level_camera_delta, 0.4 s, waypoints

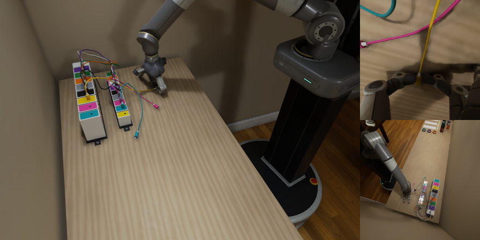R -117 810 1046, 5 100 4, -53 0 85, 10, tips 0 -20 158, 30 125 157, 0 13 160, -30 125 157. Base. Camera 813, 0 70 71, 100 0 0

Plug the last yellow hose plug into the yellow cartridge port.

R500495500500500500490t500521487i500491507m500468475r500491508 B500500500
